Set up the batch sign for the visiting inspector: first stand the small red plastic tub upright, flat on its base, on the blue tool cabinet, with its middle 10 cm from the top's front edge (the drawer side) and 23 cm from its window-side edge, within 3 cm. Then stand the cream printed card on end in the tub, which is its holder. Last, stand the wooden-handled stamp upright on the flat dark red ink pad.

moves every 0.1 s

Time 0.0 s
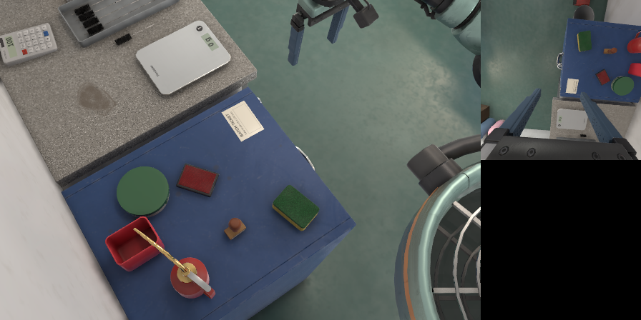C567 R533669376500600500416500445080e595628340

R500500500500500500495
R497504496499502500500
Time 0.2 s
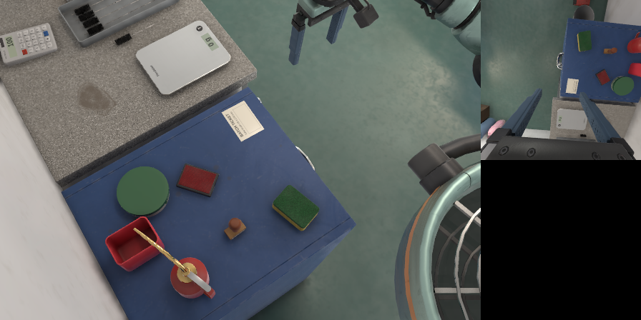C567 R533669376500600500416500446075e595628340

R492509490497505501490
R485517483494509502500
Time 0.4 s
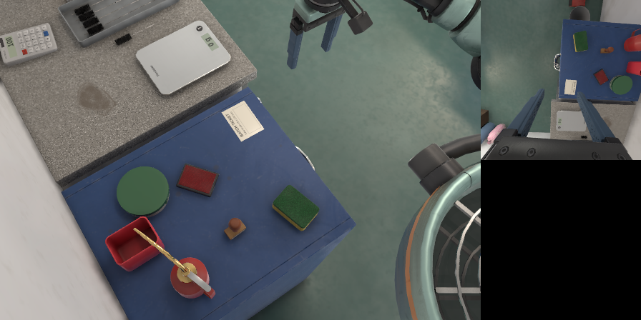C567 R531672373499600497413497450066e595629340

R480523477492513503490
R477526473491515503500
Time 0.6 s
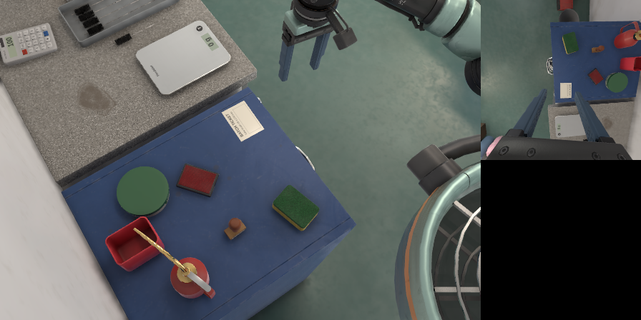C567 R526677368496599491409493460056e594632341

R476526473490515503491
R474526472490515503500
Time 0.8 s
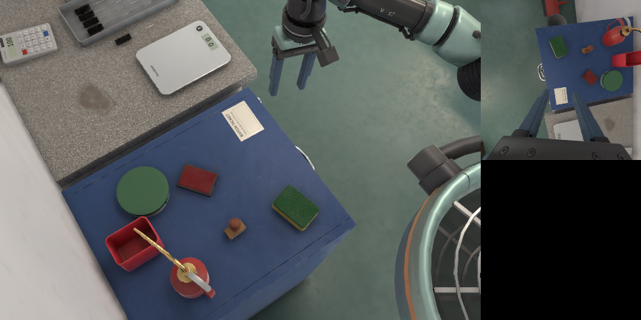C567 R521683362492598484405488472047e593635342

R473525472490515503494
R473523473490515503500
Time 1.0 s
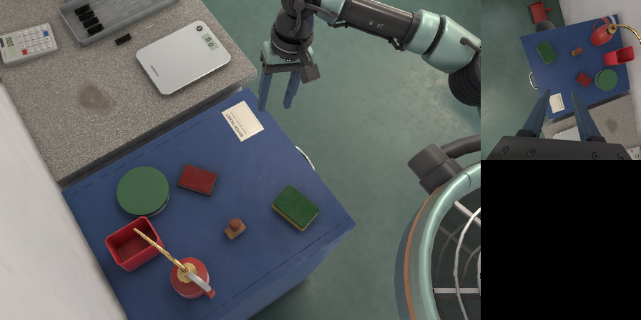C567 R515689356488597478403484484041e592639342

R474521473490515503496
R473520473490515503500
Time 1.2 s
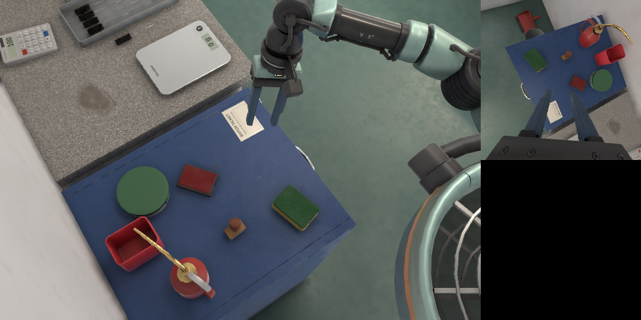C567 R509693350483594472402482497037e590643343

R473519474490515503495
R472518474490515503500
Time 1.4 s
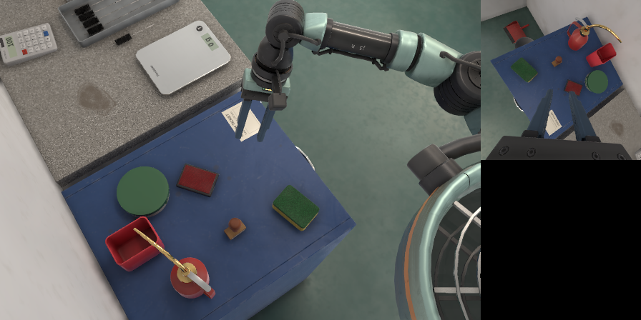C567 R502698344478592467403480510032e589646343

R471517475490515502496
R471517475490515502500
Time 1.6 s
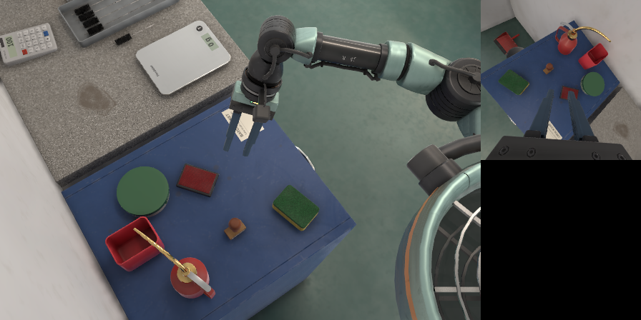C567 R496701338473589463405480523028e586650342

R471517474490515503495
R471517474490515503500
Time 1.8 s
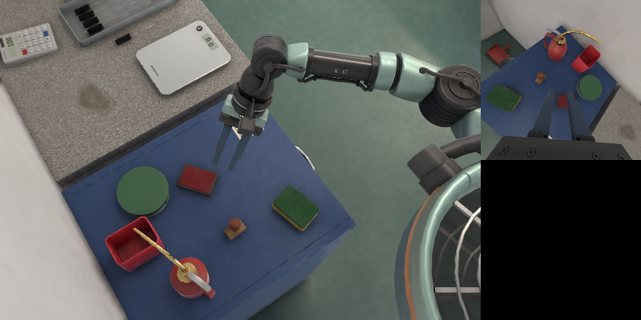C567 R489705332466585460408480535023e585653342

R471516475490515503500
R472516475490515502500e494512496
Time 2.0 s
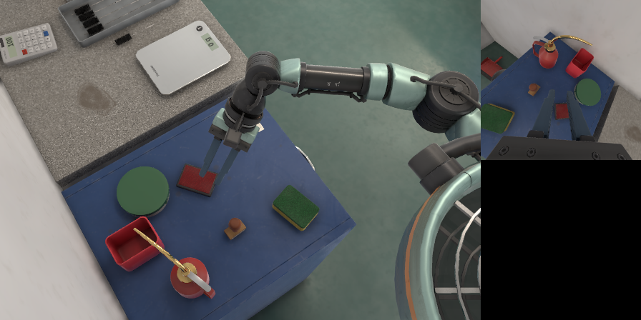C567 R483709327460581457413482547023e583657341

R474516476490515502500e494512497
R476515477490515502500e494514497
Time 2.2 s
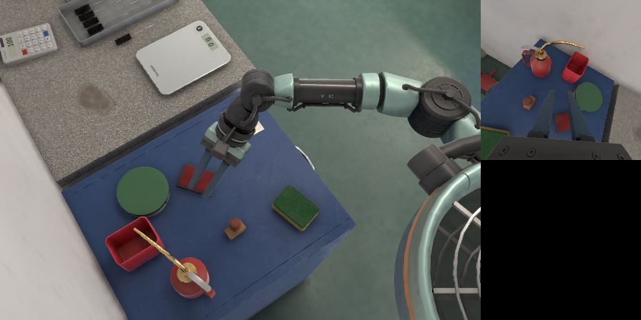C567 R477712321454577456420485558023e582660340

R477514478490515502500e495512497
R478514478490515502500
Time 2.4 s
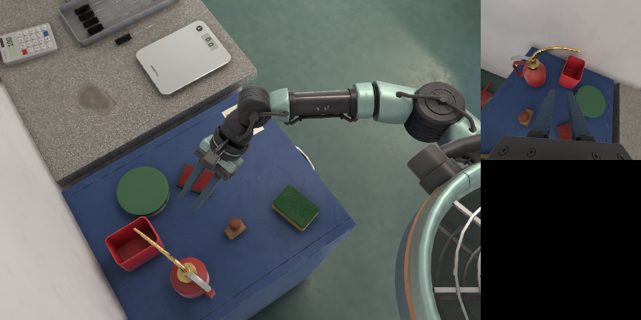C567 R472716317448573456427489568023e580662339

R479514477490515502500
R479514479490515502500
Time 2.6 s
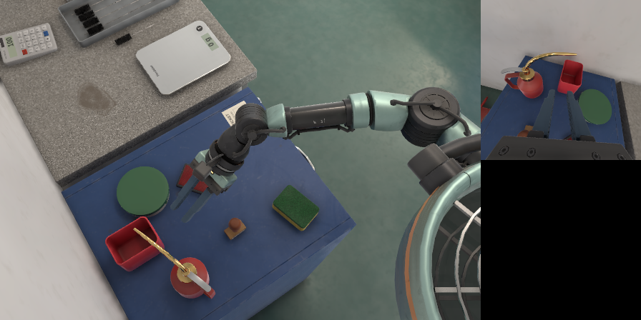C567 R467719311442569457436494576023e579665338

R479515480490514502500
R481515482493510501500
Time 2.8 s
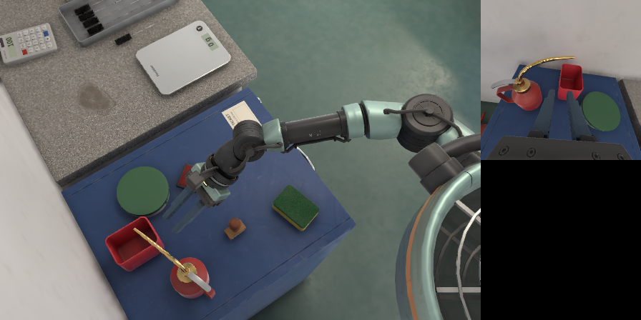C567 R463722307437565458443499582023e578668337

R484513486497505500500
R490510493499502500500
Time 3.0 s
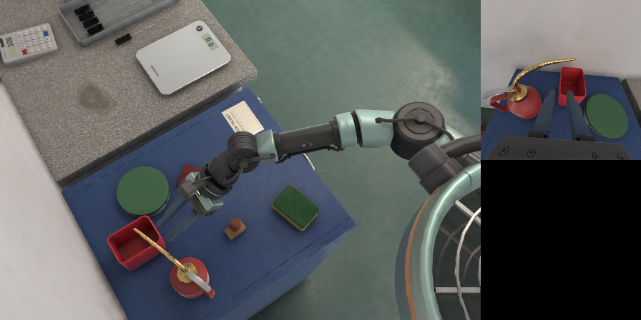C567 R459725304436565458446500584023e575670334

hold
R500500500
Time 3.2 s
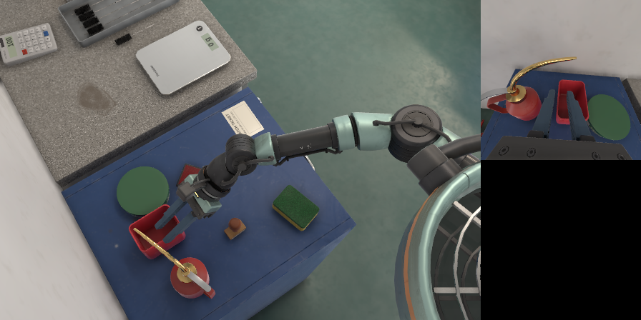C567 R459725304436564458446500584023e574670333

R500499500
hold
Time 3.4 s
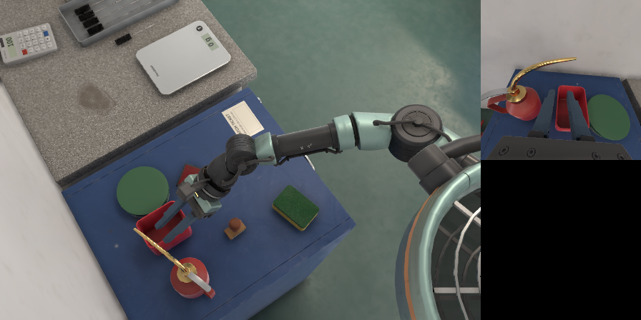C567 R459725304436564459446500584023e574670333

hold
hold
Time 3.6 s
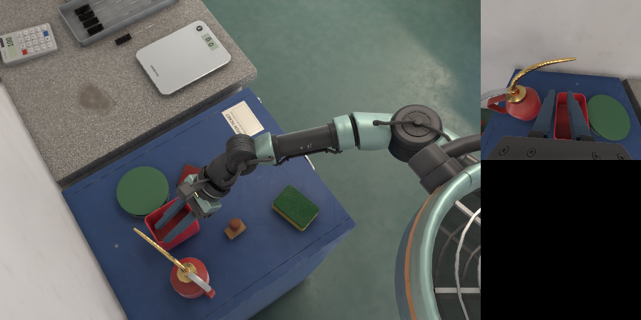C567 R459725304436564459446500584023e574670333

R511501504
R521502509
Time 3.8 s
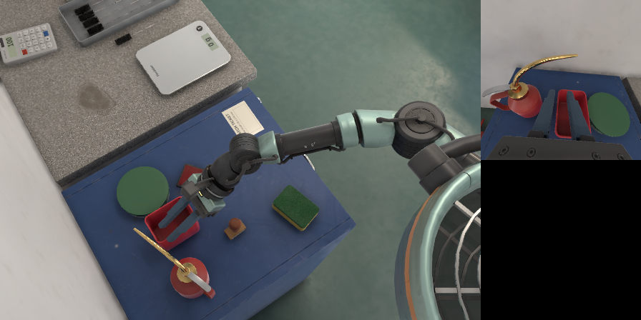C567 R462726305436565459446500584023e576670335

R526504514
R524507514
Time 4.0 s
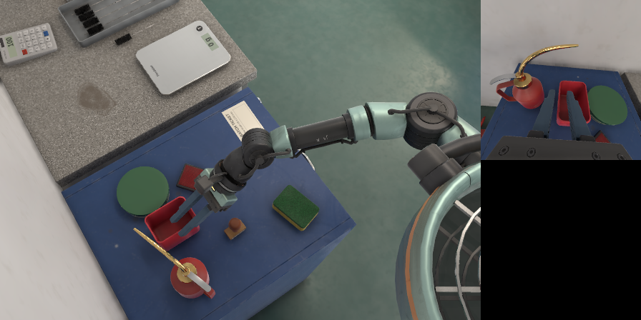C567 R468727309436564459446500584023e581670339

R513510508500499500500
R501512500
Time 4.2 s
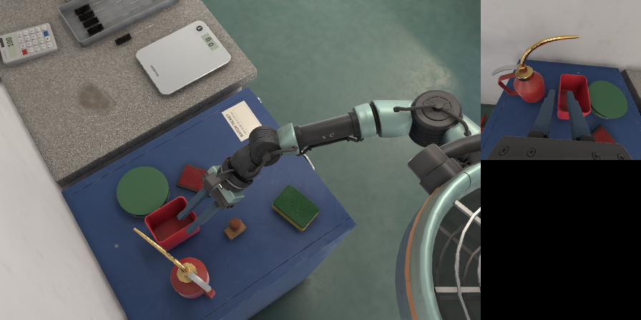C567 R470729310436564458446500584023e584671341

R490514493
R484516490
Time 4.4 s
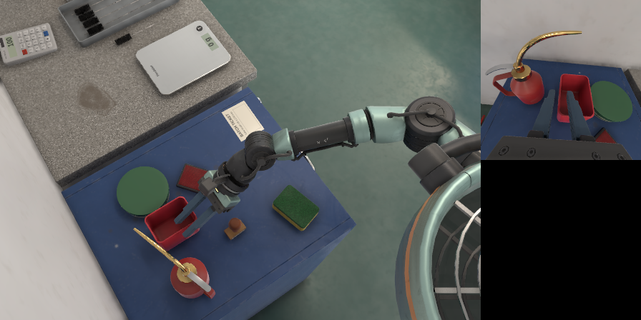C567 R467732308436564458445500584023e582673339

R482518488
R482518488
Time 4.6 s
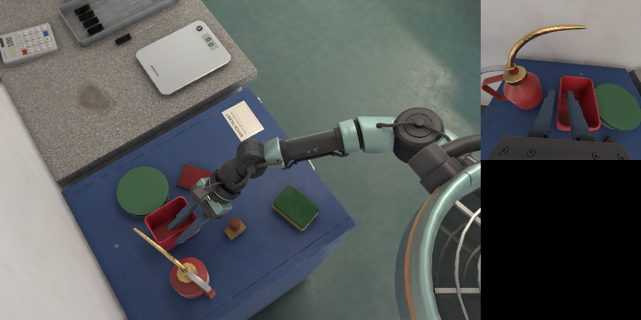C567 R463737305436564458445500584023e578676335

R483517489
R486514491
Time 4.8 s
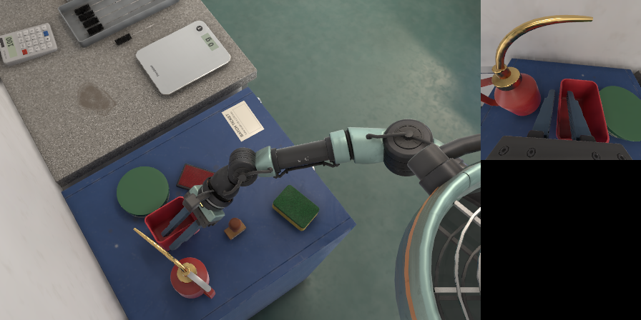C567 R460740303436564458445500584023e574679331

R492507495
R498502499
